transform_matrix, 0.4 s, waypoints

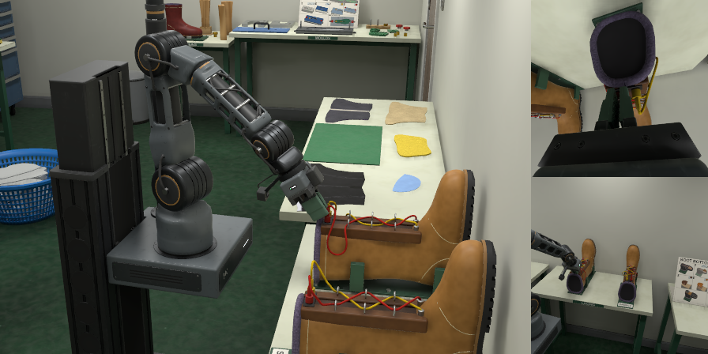R 413 -80 173, 57 0 -82, -1 100 -1, 6. Base. Camera 668 -1458 799, -25 90 -36, 96 26 0
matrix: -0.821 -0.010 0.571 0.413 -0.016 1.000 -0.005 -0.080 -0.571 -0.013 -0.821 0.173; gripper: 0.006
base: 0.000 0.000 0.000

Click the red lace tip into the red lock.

matrix: -0.820 -0.013 0.572 0.413 -0.017 1.000 -0.003 -0.079 -0.571 -0.012 -0.821 0.175; gripper: 0.021
